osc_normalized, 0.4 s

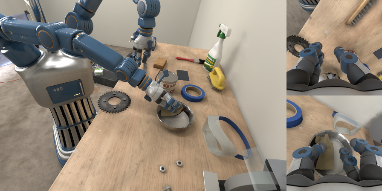R 688 331 76, 70 56 -45, 72 -59 38, 41, tips 0 -30 116, 15 43 117, -15 24 125. L 420 360 133, 0 -5 -100, -9 100 -5, 25, tips 0 11 119, 13 -37 126, -15 -37 125. Camera 951 -3 447, -62 45 -65, 54 84 7

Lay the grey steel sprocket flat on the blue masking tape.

[0.000, 0.000, 0.000, 0.000, 0.000, 0.000, 0.27, 0.000, 0.000, 0.000, 0.000, 0.000, 0.000, 0.000, 0.000, 0.000, 0.000, 0.000, 0.000, 0.000, 0.000, 0.000, -1.00, 0.000, 0.156, -0.051, 0.000, -0.065, -0.030, 0.000, -0.088, -0.035]
